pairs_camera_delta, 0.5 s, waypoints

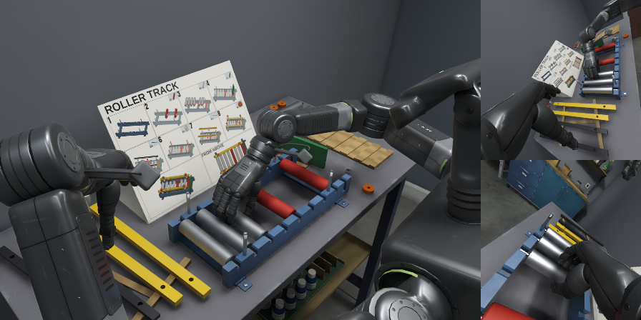R -3 128 935, -11 87 48, -69 28 -67, 38, tips 15 19 125, 21 72 126, 4 71 125, -12 72 122, -28 68 110. L -180 72 613, -1 72 70, -8 70 -71, 96, tips 15 12 123, 21 -106 124, 4 -106 125, -13 -107 122, -28 -104 102. Base. Camera 693, 2 -83 -56

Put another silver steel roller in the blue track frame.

R: position x=+3 y=-35 z=-19 rotation rx=-0.1 ry=+2.2 rz=+1.3 grip=+4 thumb thumb_x=+0 thumb_y=+0 thumb_z=+0 index index_x=+0 index_y=+2 index_z=+0 middle middle_x=+0 middle_y=+6 middle_z=+1 ring ring_x=+0 ring_y=+2 ring_z=+0 little little_x=+0 little_y=+9 little_z=+0 | L: position x=+0 y=+0 z=+0 | base forward=+0 left=+0 turn_left=+0.0
